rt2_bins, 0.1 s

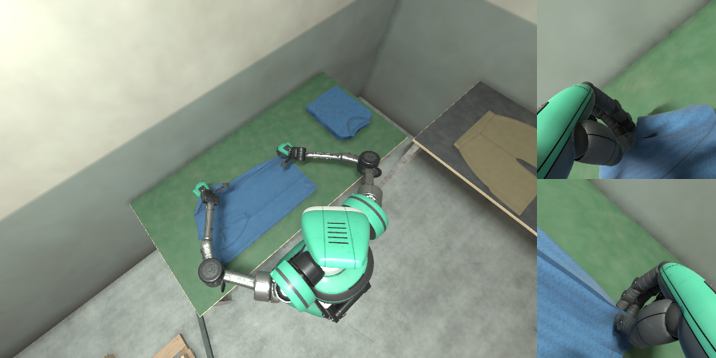R 615 -247 46, 15 0 -99, 99 0 15, 2, tips 16 42 123, 21 60 126, 4 58 125, -12 53 121, -28 55 109. L 696 223 97, 15 2 -99, -99 1 -15, 0, tips 15 -46 122, 20 -58 126, 4 -55 124, -12 -51 122, -28 -53 109. Base. Camera 57 259 1366, 34 -24 -91, -65 -76 -4

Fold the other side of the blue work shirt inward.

0 127 128 128 128 125 128 255 128 128 128 128 128 128 128 128 128 128 128 128 128 128 128 122 127 131 127 125 128 255 128 128 128 128 128 128 128 128 128 128 128 128 128 128 128 128 128 128
